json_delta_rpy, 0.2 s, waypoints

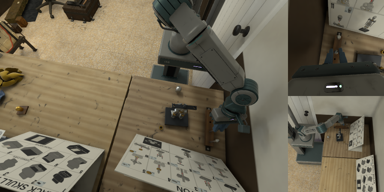R 582 205 929, 33 9 -94, 25 -97 0, 18. Base. Camera 760 -78 1526, -40 -11 -91, -21 98 -2

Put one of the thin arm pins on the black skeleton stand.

{"arm": {"position": {"x": 0.2, "y": -0.7, "z": 18.3}, "rotation": {"roll": -0.2, "pitch": -0.1, "yaw": 0.0}, "grip": 0.00}, "base": {"forward": -0.5, "left": -0.1, "turn_left": 0.0}}
